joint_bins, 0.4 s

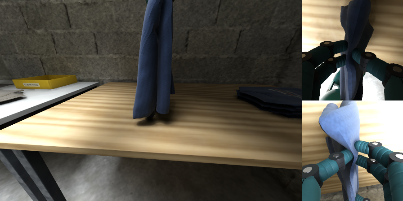R joints 138 -1 -51 37 95 -102 -53, 420 251 361, 2 21 -98, -58 80 16, 0, tips 0 -7 144, 12 10 145, -12 9 146. L joints 131 72 -86 74 -72 110 -24, 530 321 365, 0 7 -100, 58 -81 -6, 2, tips 0 7 144, 12 -13 145, -12 -11 145. Torso joints 435. Base. Head 40 22. Camera 174 60 209, 71 59 -38, 64 -77 0

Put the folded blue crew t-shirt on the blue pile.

111 140 141 146 137 137 136 0 128 128 128 128 128 128 128 128 128 139 114 109 117 126 140 123 0 128 128 128 128 128 128 128 128 128 128 128 128 128 128 128
